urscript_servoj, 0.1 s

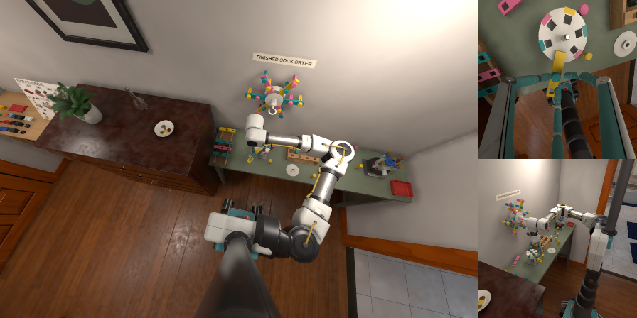R joints 92 25 -90 118 92 -96 -130, 463 -8 948, -4 -11 -99, -72 -68 10, 29, tips 0 -19 199, 19 11 200, -18 12 199. Torso joints 356. Base. Camera 62 7 1855, 35 8 -93, 21 -98 0
servoj([1.6031, 0.4379, -1.5767, 2.0671, 1.6070, -1.6717, -2.2706])
rq_move(212)
set_thumb([0.000, -0.019, 0.199])
set_index([0.019, 0.011, 0.200])
set_middle([-0.018, 0.012, 0.199])
set_torso([0.356])
set_base([0.000, 0.000, 0.0000])

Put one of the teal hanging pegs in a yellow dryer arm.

servoj([1.6138, 0.4717, -1.5764, 2.1204, 1.6212, -1.6707, -2.2508])
rq_move(209)
set_thumb([0.000, -0.022, 0.200])
set_index([0.020, 0.012, 0.200])
set_middle([-0.019, 0.012, 0.200])
set_torso([0.355])
set_base([0.000, 0.000, 0.0003])
